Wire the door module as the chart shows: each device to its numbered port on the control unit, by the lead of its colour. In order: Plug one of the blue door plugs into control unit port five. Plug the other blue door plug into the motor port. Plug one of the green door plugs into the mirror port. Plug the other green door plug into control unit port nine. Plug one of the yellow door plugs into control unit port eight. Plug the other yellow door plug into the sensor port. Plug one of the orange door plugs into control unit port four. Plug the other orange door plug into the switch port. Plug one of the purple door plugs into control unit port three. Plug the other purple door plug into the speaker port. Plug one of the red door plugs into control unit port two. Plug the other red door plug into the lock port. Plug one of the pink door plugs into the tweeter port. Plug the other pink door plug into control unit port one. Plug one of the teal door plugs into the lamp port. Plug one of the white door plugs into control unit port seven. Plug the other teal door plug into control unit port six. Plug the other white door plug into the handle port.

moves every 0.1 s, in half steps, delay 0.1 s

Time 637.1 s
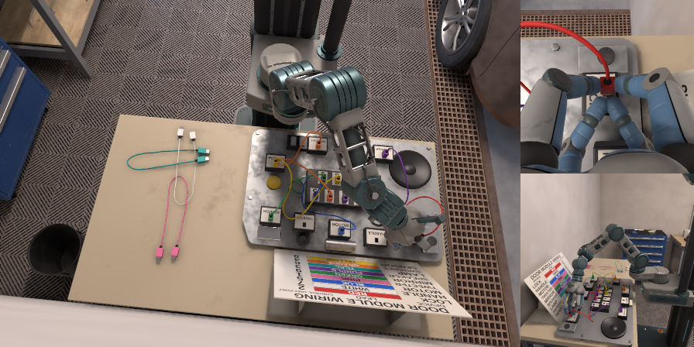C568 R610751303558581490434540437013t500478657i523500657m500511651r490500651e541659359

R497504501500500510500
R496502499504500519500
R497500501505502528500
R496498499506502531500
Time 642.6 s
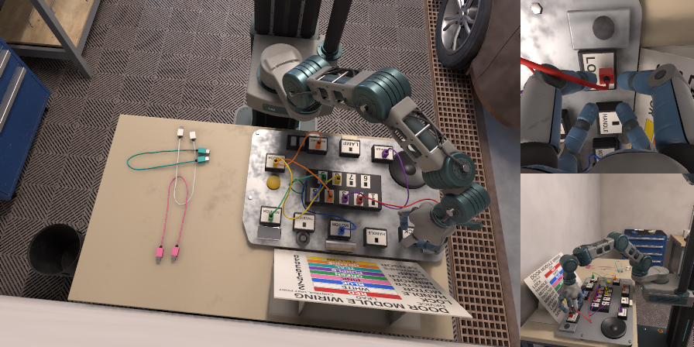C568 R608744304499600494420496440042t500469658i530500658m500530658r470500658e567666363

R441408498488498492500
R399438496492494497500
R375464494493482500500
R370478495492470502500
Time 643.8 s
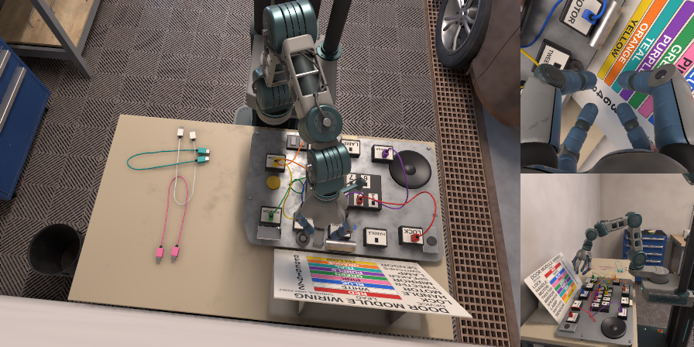C568 R534725301508593464475468409042t500469658i531500658m500530658r469500658e513643391

R369500497478470521500
R369500497479470524500
R369500497480470530500
R369500497480472532500
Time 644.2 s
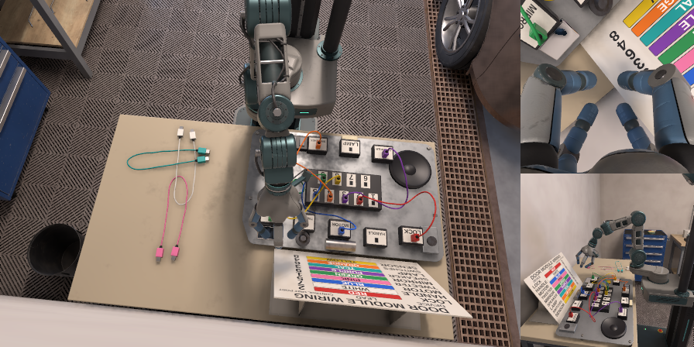C568 R506725300502587451502451413042t500469658i531500658m500531658r469500658e503642399

R370500495482472534500
R370502495485472536500
R369508497487472537500
R370512495488472538500
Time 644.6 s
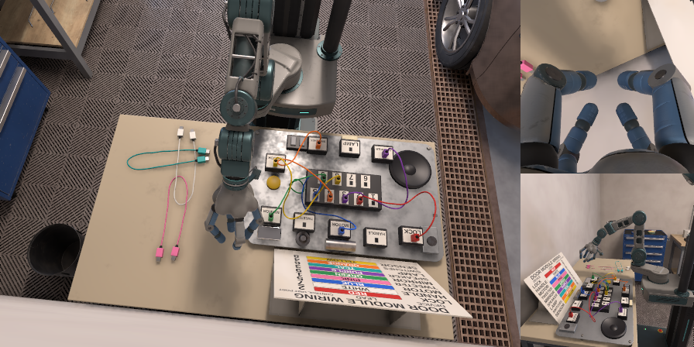C568 R481725299493581442529446421042t500469658i531500658m500531658r469500658e497642402

R371520496492472540500
R375532494494474537500
R384554495500480529500
R397572497502486518500
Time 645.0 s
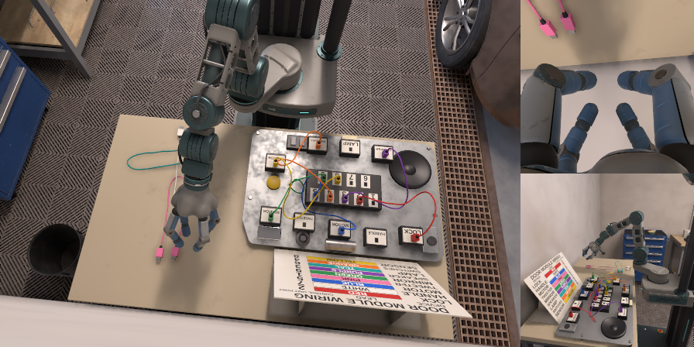C568 R454730298484575436557454432042t500469658i531500658m500531658r469500658e487643399

R427582496504490508500
R456580497506496499500
R480564498505500496500
R494544498505500496500
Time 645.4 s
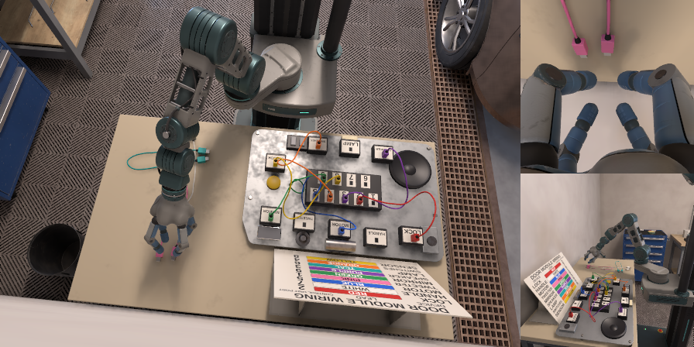C568 R440746298484577438563460434042t500469658i531500658m500531658r469500658e475648388

R500522500
hold
hold
hold
hold
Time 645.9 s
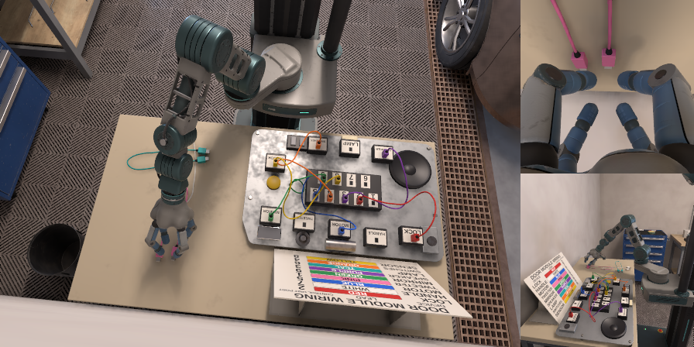C568 R440751298485578439563460433042t500469658i531500658m500531658r469500658e472651385

hold
R499512494499500497500
R496524488500502493500
R495534489501502491500
R496534492500502493500
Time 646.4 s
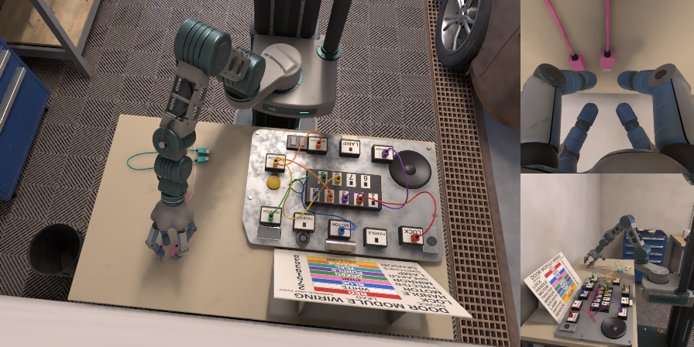C568 R439753297487578439561458433042t500469658i531500658m500531658r469500658e471652383

R497532498
R500526500
R500520500
R502514501t500506500i494500500m500494500r506500500
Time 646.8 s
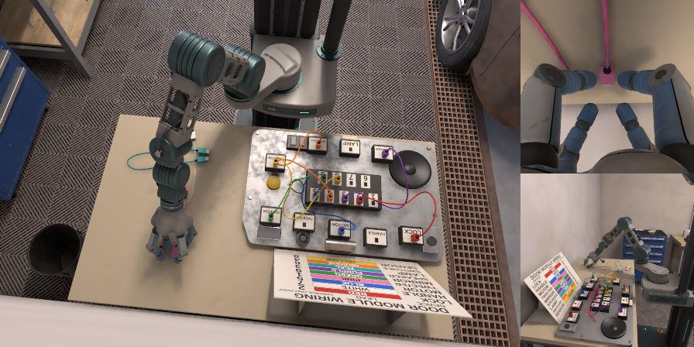C568 R439760296489579439559456432042t500469658i531500658m500531658r469500658e467656379

R500508500t500512500i488500500m500488500r512500500
R501506503t500512500i488500500m500487500r512500500
R501504503t500502499i496500498m500496498r504500498
R502506504t500507494i487500492m500490493r510500493
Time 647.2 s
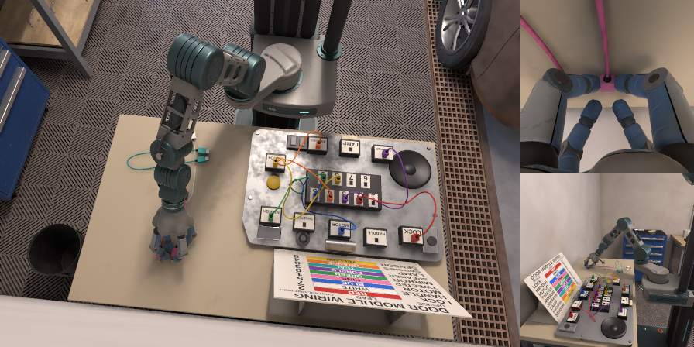C568 R439762296489579439560456433025t500477659i524500659m500521658r479500658e467657378

Rt500515490i477500485m500482487r519500487
Rt500518490i473500484m500479486r522500486
R499500502m500486491r514500491
Rt500511495i482500491m500496498r504500498
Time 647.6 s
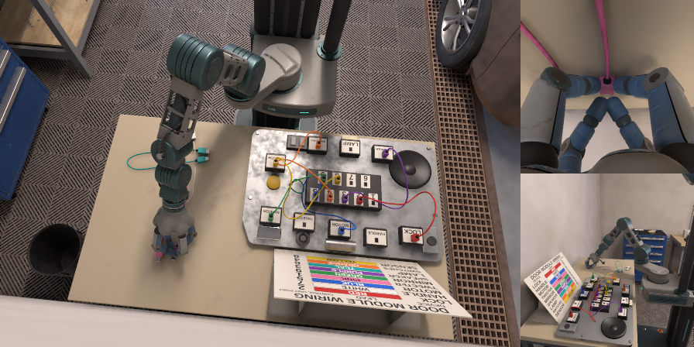C568 R439762296489579439560456432013t500478656i522500656m500509650r490500650e467657378

Rt500505498i490500496m500503502r496500502
R500500500m500503502
Rr498500501
R500492500
R500478500496500502500
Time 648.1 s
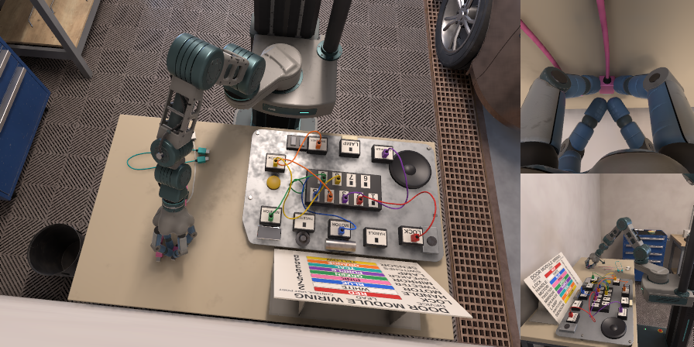C568 R439762296489579439560456432017t500477656i523500657m500513652r487500652e467656379

R500448500491500503500
R502414501487502505500
R499390512484506506500
R498382530483510503500t500508497i488500494m500498499r502500499
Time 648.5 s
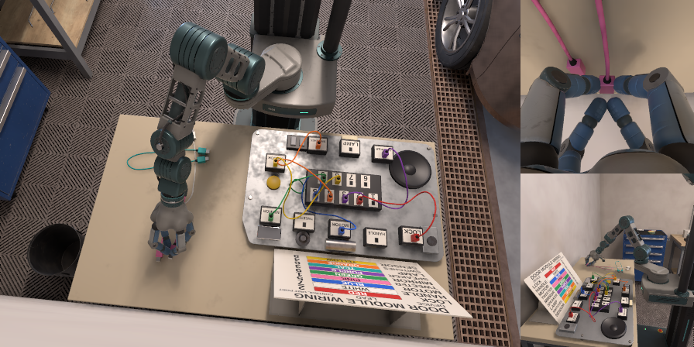C568 R439752296487575435560454435017t500477656i523500657m500513652r487500652e470652384

R495384553487514498500t500510496i485500493m500496498r505500498e538458607
R492392575492518494500t500511495i482500491m500493496r507500496
R491404591494524491500t500513494i479500489m500491495r509500495
R491416601495530487500t500515493i477500487m500490494r510500494
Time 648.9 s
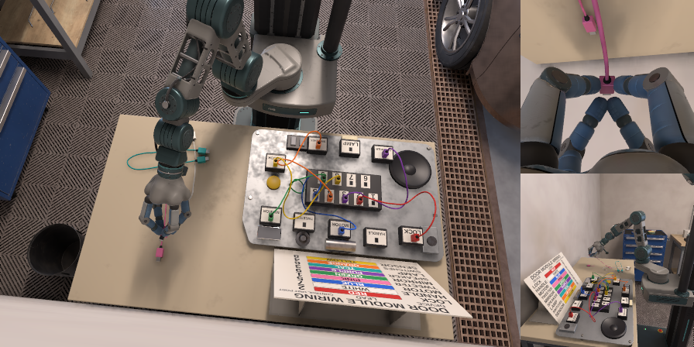C568 R438727307480568430554448434015t500477656i523500656m500511651r489500651e479643405

R489422607496534485500t500516492i474500485m500488492r512500492
R486426612496536485500
R489426611496538485500r511500493
R490426610497542486500
